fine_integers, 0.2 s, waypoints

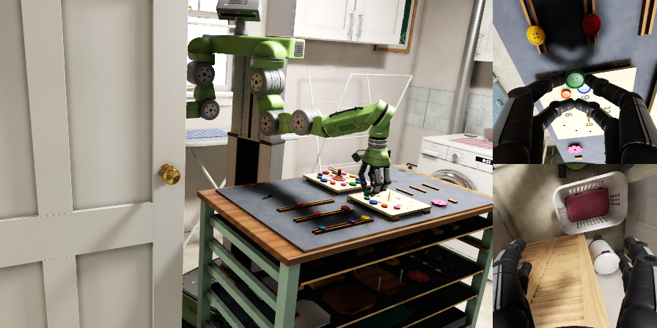R 477 -338 80, 0 0 -100, 49 87 0, 126, tips 18 -74 147, 18 74 147, -18 74 147, -18 -74 147. L 156 732 91, -8 3 -100, -49 -87 1, 22, tips 19 19 146, 18 -19 146, -18 -6 142, -18 6 142. Base. Camera 1425 1238 522, -74 -62 -27, -65 76 6
47653,-33755,8021,7980,30355,-5,12610,1842,-7394,14663,1842,7368,14672,-1842,7368,14672,-1842,-7381,14664,15587,73178,9079,-30270,7934,1280,2203,1878,1890,14611,1842,-1913,14620,-1842,-634,14175,-1842,637,14172,0,0,0

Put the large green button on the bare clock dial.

47696,-33763,7978,7986,30356,6,12610,1842,-7381,14669,1842,7362,14675,-1842,7362,14674,-1842,-7366,14659,8133,81169,7580,-30132,7918,1526,822,1876,652,14172,1842,-94,13973,-1842,-277,13967,-1842,280,13965,70,-67,-5
